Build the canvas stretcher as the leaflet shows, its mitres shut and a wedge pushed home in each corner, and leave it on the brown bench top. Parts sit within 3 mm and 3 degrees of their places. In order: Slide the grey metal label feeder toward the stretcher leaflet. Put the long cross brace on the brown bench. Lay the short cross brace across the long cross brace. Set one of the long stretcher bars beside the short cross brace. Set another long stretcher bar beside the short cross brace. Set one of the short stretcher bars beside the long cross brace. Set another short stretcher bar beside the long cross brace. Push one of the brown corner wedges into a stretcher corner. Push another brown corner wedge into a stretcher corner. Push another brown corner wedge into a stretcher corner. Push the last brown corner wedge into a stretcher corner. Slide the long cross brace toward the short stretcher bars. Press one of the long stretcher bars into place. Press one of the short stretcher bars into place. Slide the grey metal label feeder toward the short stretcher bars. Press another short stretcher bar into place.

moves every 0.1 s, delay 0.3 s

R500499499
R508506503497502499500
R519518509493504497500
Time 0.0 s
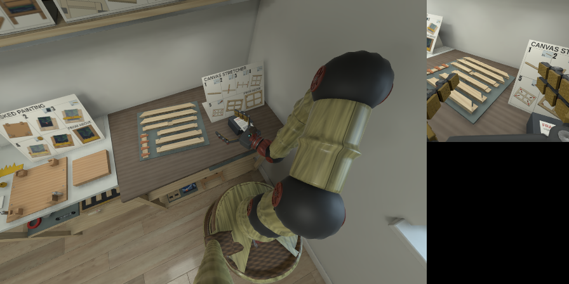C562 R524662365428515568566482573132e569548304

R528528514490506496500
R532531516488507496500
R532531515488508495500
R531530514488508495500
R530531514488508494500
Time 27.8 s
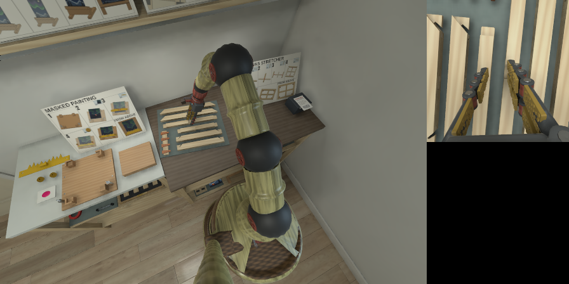C562 R473707401469595490465498594035e522567339

R508500509494504520500
R509500508494505520500
R509501508494505520500
R509501508495504519500
R506500505497502513500
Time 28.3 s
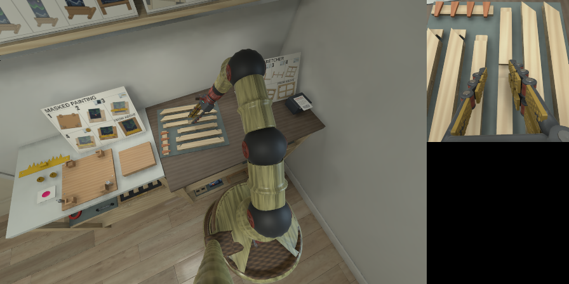C562 R477709405437576483472499596040e534577348

hold
R501497499
hold
hold
hold
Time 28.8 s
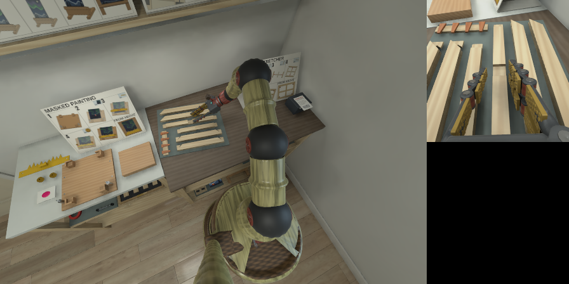C562 R480710408420557481477500597040e541588355

hold
R500500500
hold
hold
hold
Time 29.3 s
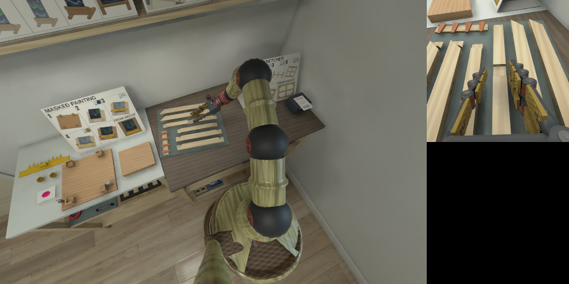C562 R480710408420557482477500597040e542588355

R502499501500501499500
R503501502
R503504502500501499500
R502507500
R501510499
R501510499
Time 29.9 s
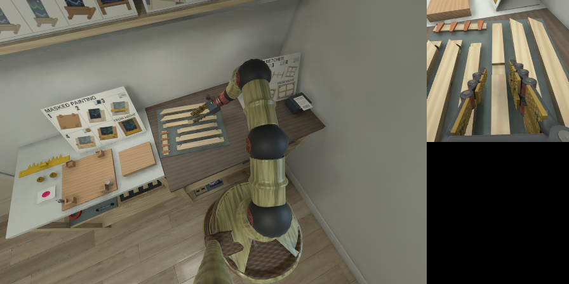C562 R480711409420558482478500598040e542588355

R501508499
R501504499
hold
hold
R500498499501500500478
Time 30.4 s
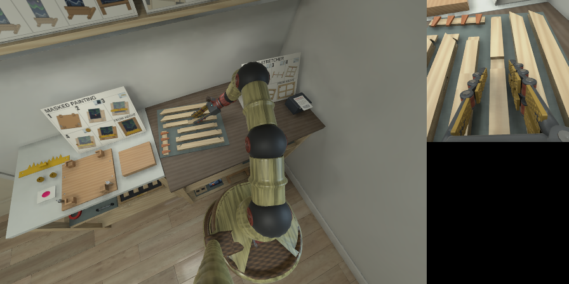C562 R481716409421558482478500598040e542592357

hold
hold
hold
hold
hold
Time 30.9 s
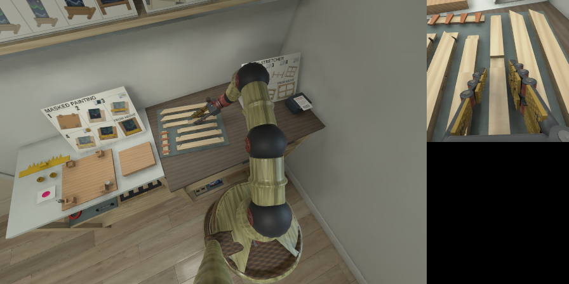C562 R481717409421558483479499598039e542592357

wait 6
R501498499
hold
hold
R503481499
R509467498
R525467498500499500500
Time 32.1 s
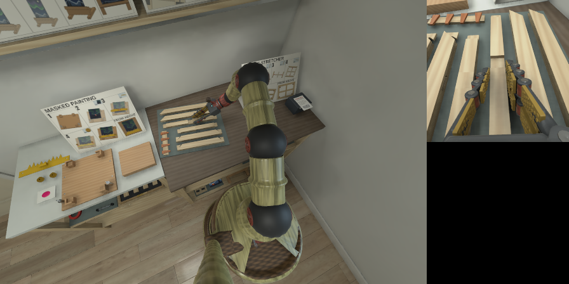C562 R481717409421558483478499598029e542592357

R542482495
R554493495499497501500
R558497495
R559498495500497500500
R559498494500497500500
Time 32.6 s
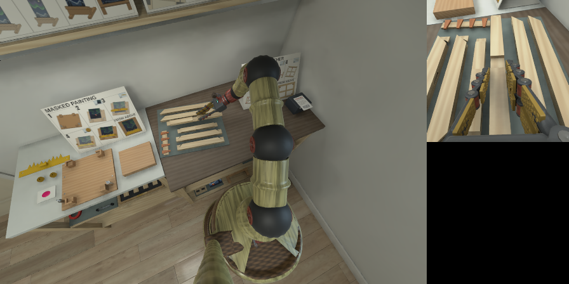C562 R492707408421559482478499598029e548584354

R559498494500497500500
R559499494499497500500
R559499494499497500500
R559499494500497500500
R558498494
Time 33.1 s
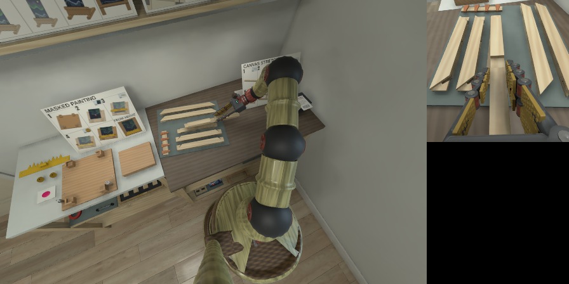C562 R521706406421558479473499596029e564584353

R558498494500497500500
R558498494
R558499494500497500500
R558499494500497500500
R558499494500497500500
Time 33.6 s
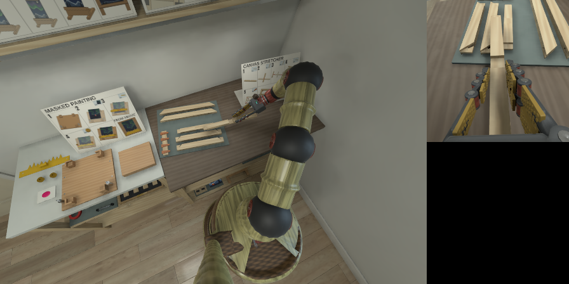C562 R550706403422558475469500595029e580588352

R558499494500497500500
R557498494500497500500
R557498494
R557499495500498500500
R551504494500498500500
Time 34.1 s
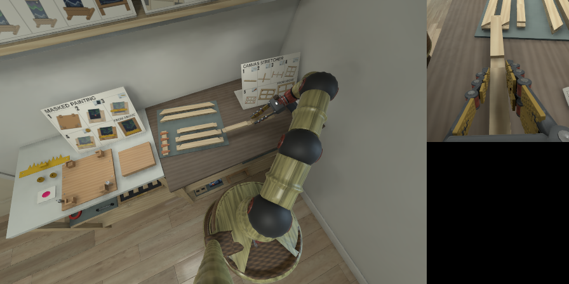C562 R580706401423557472465500594029e596595350

R542509495500497500500
R524519496
R510525498
R500520498
hold
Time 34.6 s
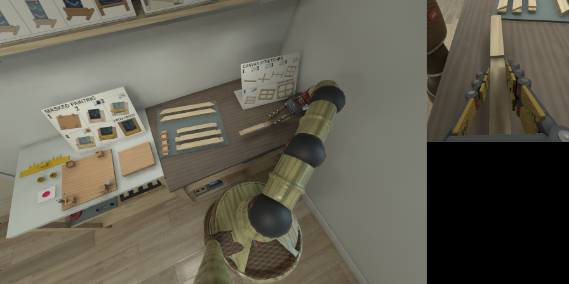C562 R604709399424557469462500592029e608607348

hold
hold
hold
hold
hold
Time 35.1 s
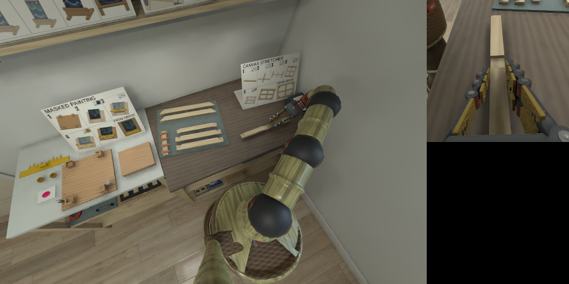C562 R606716399425558469461500592029e610614348

R498498500
hold
R498498499
hold
hold
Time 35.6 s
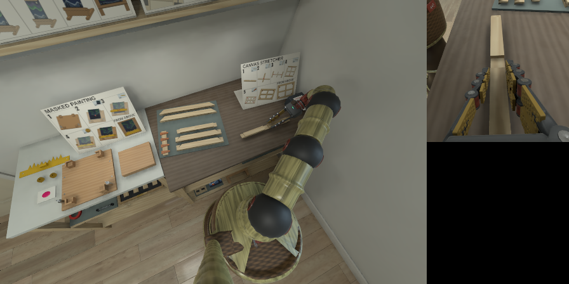C562 R605716399424558468461500592029e610615348

hold
R499499499
R499501500
R499503500
R500504500
R500503500
R500501499
R499499499
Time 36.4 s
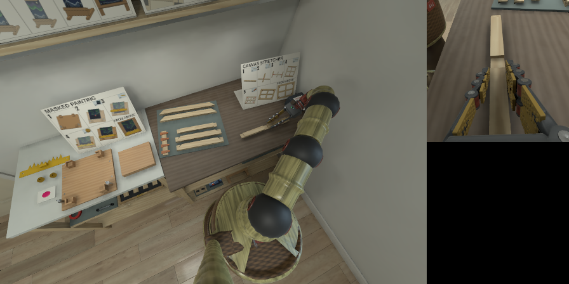C562 R605717399425558468461500592029e610616349

R499499498
R499499499
R499500499
R499500499
R499500498
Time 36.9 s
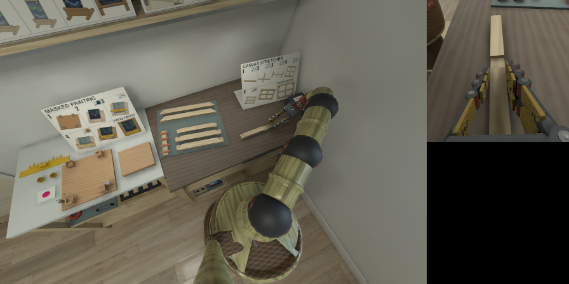C562 R606718400424557468461500592029e610618349

R499498498
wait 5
R499498499500500500510
R499498499500500500509
hold
hold
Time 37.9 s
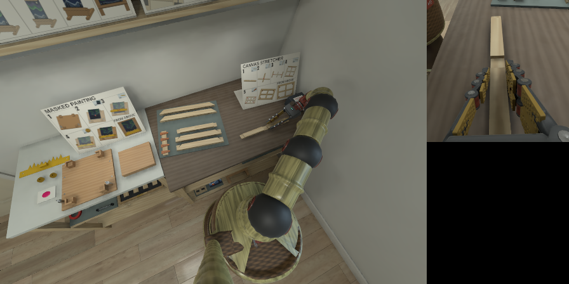C562 R606719400424558469461500592029e610618349

hold
R499498498
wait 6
R499497498
hold
hold
hold
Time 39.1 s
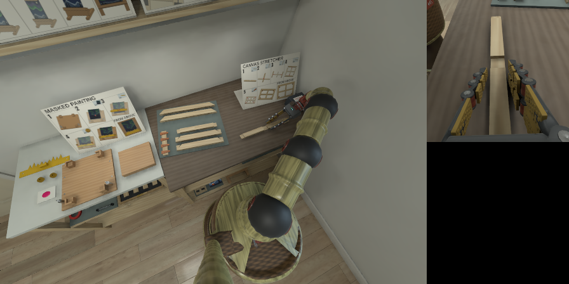C562 R605719400424557468461500592038e610618349

R499480499
R495463499
R482459499500501499500
R464473496500502499500
R448486497500502500500
